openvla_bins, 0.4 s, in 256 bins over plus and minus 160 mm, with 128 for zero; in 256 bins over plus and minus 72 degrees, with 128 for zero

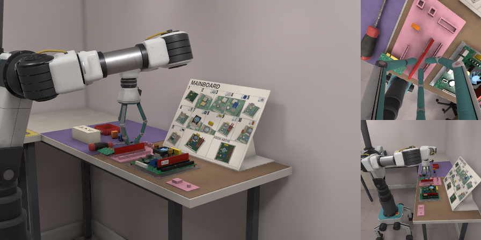R -188 78 1764, 0 98 22, 64 17 -75, 24, tips 0 -18 200, 16 9 199, -16 9 199. Base. Camera 510, 0 -98 -21

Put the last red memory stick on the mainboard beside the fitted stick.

128 135 129 128 128 128 35 128 128 128 128 128 128 128 128 128 128 128 128
